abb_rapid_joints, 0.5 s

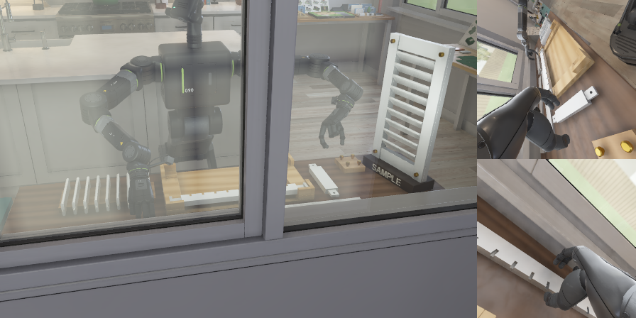R joints 81 41 -92 69 48 -39 51, 693 -293 828, 19 -1 -98, 98 -2 19, 58, tips 15 12 124, 24 85 125, 6 85 125, -10 41 66, -21 40 59. L joints 64 84 -64 88 125 -62 -100, 461 458 909, 42 5 -91, -12 99 0, 61, tips 15 -9 124, 24 -85 126, 6 -85 125, -10 -40 66, -22 -39 60. Torso joints 254. Base. Camera 1927 -368 1653, -86 26 -45, 28 96 1
T_ROB_R: MoveAbsJ [81.1,41.4,-91.9,68.8,48.0,-38.7,50.6], vmax, fine, tool0;
T_ROB_R: g_MoveTo 57.9;
T_ROB_R: Set_thumb [15.2,11.7,124.2];
T_ROB_R: Set_index [23.7,84.7,124.9];
T_ROB_R: Set_middle [6.2,84.6,125.2];
T_ROB_R: Set_ring [-9.7,40.6,66.1];
T_ROB_R: Set_little [-21.0,39.6,59.4];
T_ROB_L: MoveAbsJ [64.5,84.5,-64.2,87.7,125.2,-61.6,-100.3], vmax, fine, tool0;
T_ROB_L: g_MoveTo 60.6;
T_ROB_L: Set_thumb [15.0,-9.2,124.4];
T_ROB_L: Set_index [24.1,-84.7,125.6];
T_ROB_L: Set_middle [6.2,-84.9,125.3];
T_ROB_L: Set_ring [-9.8,-39.9,66.4];
T_ROB_L: Set_little [-21.7,-39.1,60.0];
Set_torso [254.4];
Set_base [0.0,0.0,0.0];

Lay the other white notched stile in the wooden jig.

T_ROB_R: MoveAbsJ [83.3,33.9,-91.5,53.1,69.6,-44.3,29.3], vmax, fine, tool0;
T_ROB_R: g_MoveTo 55.1;
T_ROB_R: Set_thumb [15.3,11.7,124.5];
T_ROB_R: Set_index [23.7,81.6,124.9];
T_ROB_R: Set_middle [6.5,81.7,125.2];
T_ROB_R: Set_ring [-9.7,39.6,66.1];
T_ROB_R: Set_little [-20.7,39.5,59.5];
T_ROB_L: MoveAbsJ [64.3,84.5,-64.3,87.7,125.3,-61.4,-100.4], vmax, fine, tool0;
T_ROB_L: g_MoveTo 61.2;
T_ROB_L: Set_thumb [15.2,-8.8,124.4];
T_ROB_L: Set_index [24.1,-84.9,125.6];
T_ROB_L: Set_middle [6.1,-85.4,125.4];
T_ROB_L: Set_ring [-9.7,-40.1,66.0];
T_ROB_L: Set_little [-20.8,-39.3,59.5];
Set_torso [255.9];
Set_base [-0.1,0.1,0.0];
